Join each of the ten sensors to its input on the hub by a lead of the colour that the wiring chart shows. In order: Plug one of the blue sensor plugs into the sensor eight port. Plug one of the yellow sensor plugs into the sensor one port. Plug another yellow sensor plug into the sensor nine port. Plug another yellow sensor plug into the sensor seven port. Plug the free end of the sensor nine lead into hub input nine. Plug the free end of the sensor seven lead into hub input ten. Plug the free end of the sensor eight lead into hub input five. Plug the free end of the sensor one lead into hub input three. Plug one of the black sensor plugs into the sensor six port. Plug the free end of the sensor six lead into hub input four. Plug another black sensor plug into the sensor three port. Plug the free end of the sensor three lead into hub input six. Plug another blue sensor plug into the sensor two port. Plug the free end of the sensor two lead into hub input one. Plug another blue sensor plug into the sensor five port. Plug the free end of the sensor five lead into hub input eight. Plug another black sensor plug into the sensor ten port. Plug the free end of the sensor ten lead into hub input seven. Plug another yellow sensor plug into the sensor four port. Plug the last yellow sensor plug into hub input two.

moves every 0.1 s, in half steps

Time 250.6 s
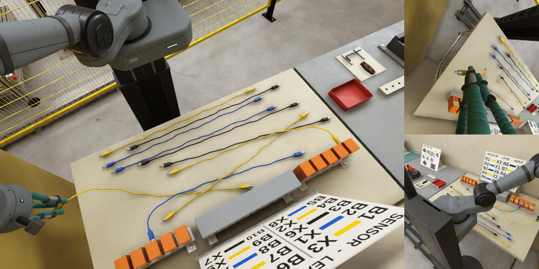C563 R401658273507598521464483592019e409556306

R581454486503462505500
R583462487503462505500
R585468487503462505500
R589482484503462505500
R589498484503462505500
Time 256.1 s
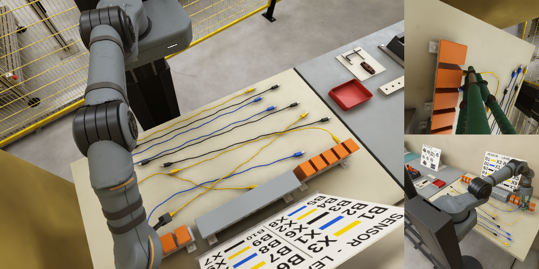C563 R448687255468594513406467509019e460585294

R497500503500502500506
hold
hold
R502496502
R500486502
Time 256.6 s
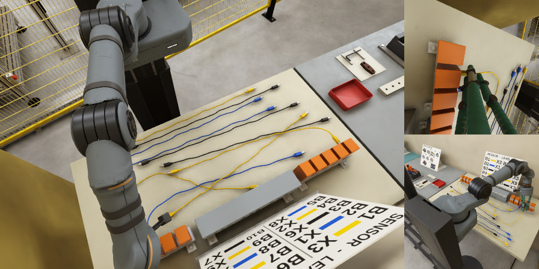C563 R448686256468594513406467510025e460584294

R499476504500504500500
R496464509500514498500
R493460516499522496505
R489462523499530494500
R491470533500534492500
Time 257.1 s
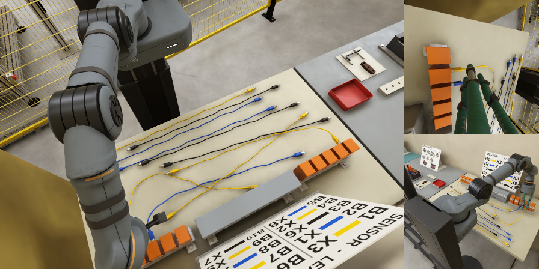C563 R446677260474595517409470528030e457575295

R500478539500536492500e469462509
R515484540499536494500
R528490535499536494500
R538496531500536492500
R541500528500536492500
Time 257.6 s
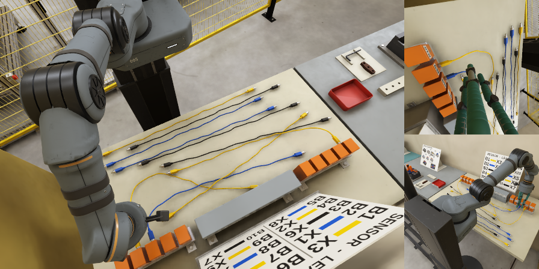C563 R452674269487597523422476557030e453565297

R541502526501536494500
R543504525501536494500
R544506523498534492500
R542508521498534492500
R540512522498536492500
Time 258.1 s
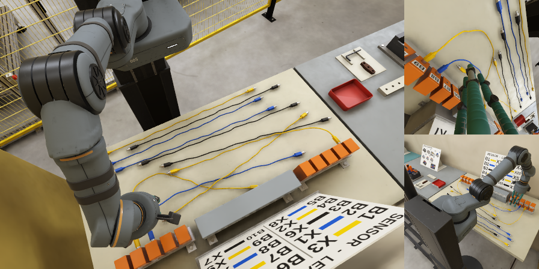C563 R464675276501597523444481581030e454562299

R539516520498536492500
R537520520498534492500
R535526519498534492500
R533528517498536492500
R528530514498536492500
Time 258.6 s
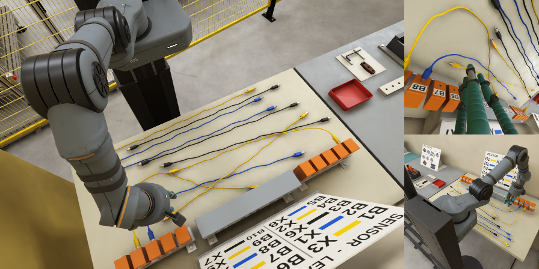C563 R473682281514597519473485595030e455561299

R523528511498532492500
R519522510499528494500
R512514508497520497500
hold
R502500500500502498500
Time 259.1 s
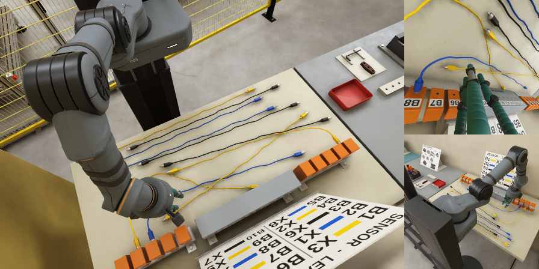C563 R477686283521597514490487599030e455562299

hold
hold
hold
R491524479
R485548460
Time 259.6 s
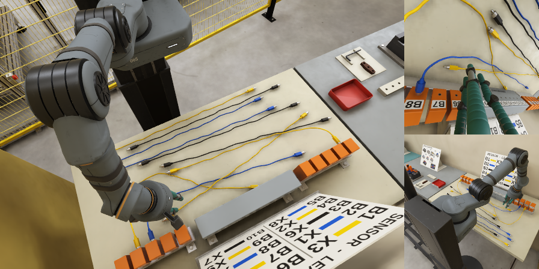C563 R476690280521597515490487599030e455565298

R483556463
R488550474500498500500
R493536487
R497522495
R497510497
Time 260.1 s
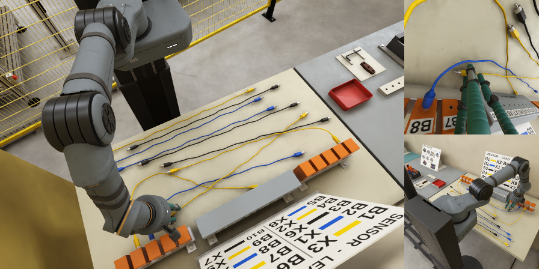C563 R473700275521596516489486599030e453578294

hold
hold
R500500502498500500480
hold
R500500500500500500500
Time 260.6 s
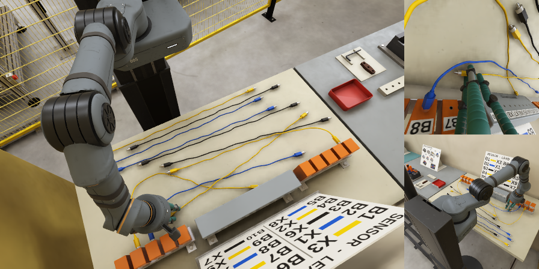C563 R473700275521597515490487599023e453578294

hold
hold
hold
hold
hold
hold
